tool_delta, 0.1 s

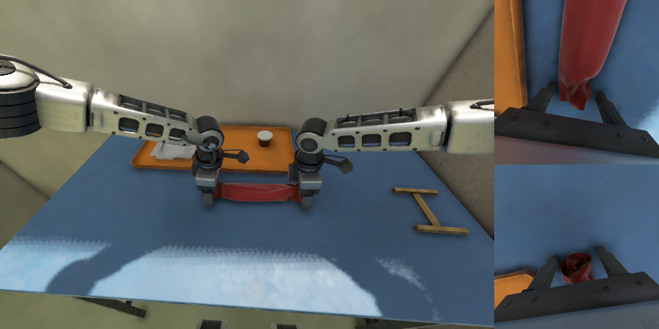R 162 447 323, 10 99 -1, -6 0 -100, 76. L -104 447 333, -9 100 0, -6 0 -100, 76. Base. Camera 460, 0 71 71, 100 0 0

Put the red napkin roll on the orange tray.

R498500501500500501460 L502500501500500501460 B500500500
